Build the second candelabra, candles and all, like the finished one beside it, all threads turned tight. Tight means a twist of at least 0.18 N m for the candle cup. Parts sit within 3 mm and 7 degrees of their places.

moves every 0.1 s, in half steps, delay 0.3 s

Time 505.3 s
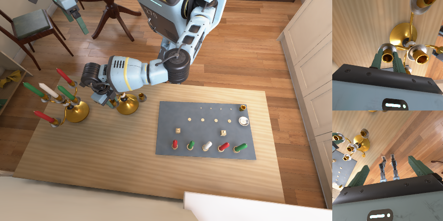C566 R402615398500600499428500570110e380593464 L432672332500600501545499589027e508614340

L501500497500538500500
L501500497500526500500
hold
hold
hold
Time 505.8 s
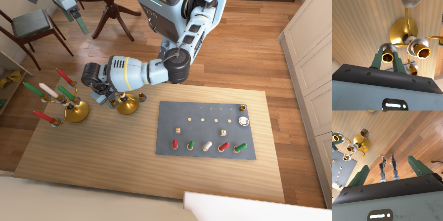C566 R402615398500600499428500570110e380593463 L432672332500600501566499575028e508613340

hold
L500500500500502500512
hold
L500500500
hold
hold
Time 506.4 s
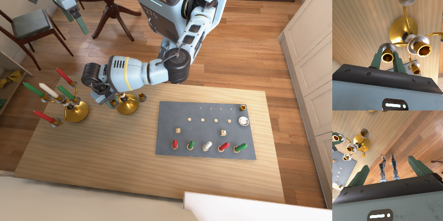C566 R402615398500600499428500570110e380593463 L432672331500600501567499574037e508613340

hold
L500486500
L502470499
L516454498498492501500
L540452498497482499500
L571476494499478496500e563480480
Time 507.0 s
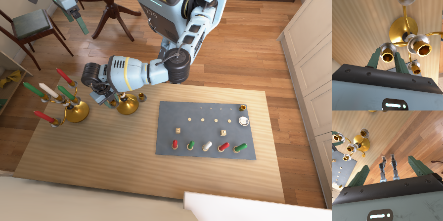C566 R402615397500600499428500570110e380593463 L432670331500600501568500573039e508612340

L596508493499476496500
L609526492500476496500
L610528492500476496526
L609526492500476494500
L609524492500476494500e594506498
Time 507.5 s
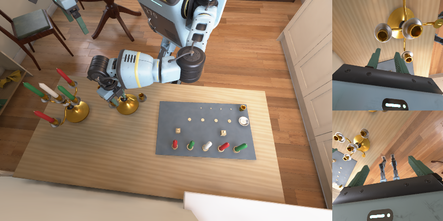C566 R402615398500600499428500570110e380592464 L446664330502600499556500583039e522608335

L609524492500474494500e594504505
R500500500 L609526492500474496500e594506511
L609528494502476495500
L609526494502476493500
L609526492500476494500
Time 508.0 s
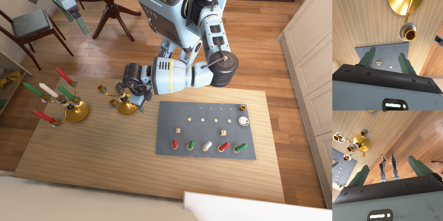C566 R402615398500600499428500570110e380592464 L476671328507600500535498594065e548611333

L609526492500476494500
L609524494500476496500
L609524494500476496500
L607526495500476494500
L607526495500476494500
